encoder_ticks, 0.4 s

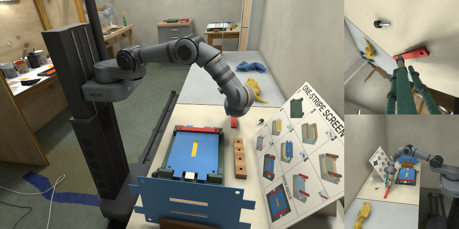R joints 17 2 70 67 25 86 -72, 655 25 58, 2 77 -64, -2 -64 -77, 42. Torso joints 771. Base. Camera 583 -859 572, -22 83 -52, 97 22 -7
2246,2070,2847,2807,2334,3026,1232,42,771,0,0,2048

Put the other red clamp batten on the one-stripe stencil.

2246,2070,2846,2809,2335,3025,1233,42,771,0,2,2048
